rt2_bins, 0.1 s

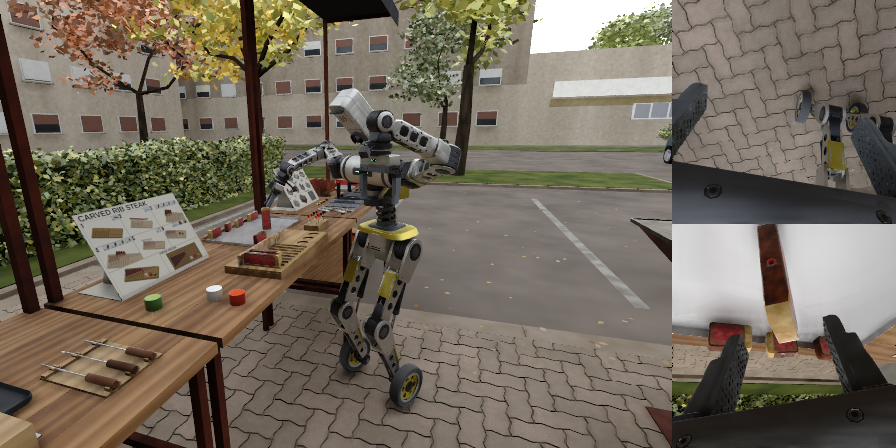R 283 -514 139, 48 -21 -85, 40 92 0, 58. L 464 419 323, 0 0 -100, 0 -100 0, 110. Base. Camera 1239 1118 518, -64 -73 -26, -75 66 -1

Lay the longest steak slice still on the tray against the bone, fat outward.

0 128 128 126 126 127 130 120 128 128 128 128 128 128 0 128 128 128
